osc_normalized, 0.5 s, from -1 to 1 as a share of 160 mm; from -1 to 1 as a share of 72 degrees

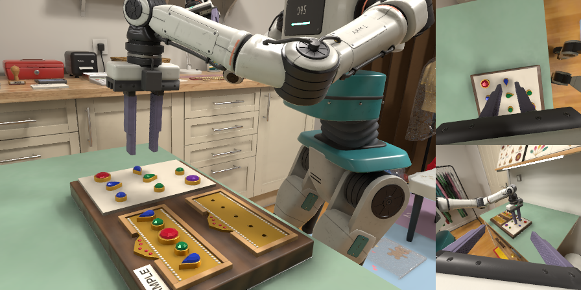R 412 -151 327, 22 89 -39, 89 -35 -30, 128. L 562 174 95, 6 -6 -100, -93 -36 -3, 36. Base. Camera 572 832 300, -24 -93 -29, -97 24 3

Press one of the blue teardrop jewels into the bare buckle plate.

[0.000, 0.000, 0.000, 0.000, 0.000, 0.000, -1.00, 0.049, -0.019, -0.068, 0.033, 0.041, -0.002, 0.43, 0.000, 0.000, 0.000]
